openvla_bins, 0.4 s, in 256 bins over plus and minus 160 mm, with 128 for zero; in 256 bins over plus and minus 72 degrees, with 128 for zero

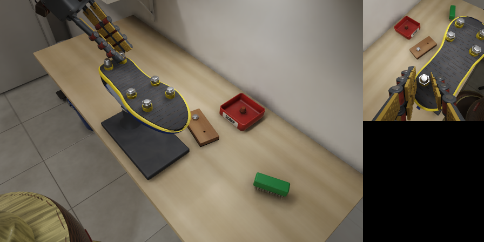R -151 -168 664, 58 62 53, -19 74 -65, 27. Camera 632, -1 -66 -75

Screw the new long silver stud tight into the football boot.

129 128 128 128 128 128 52
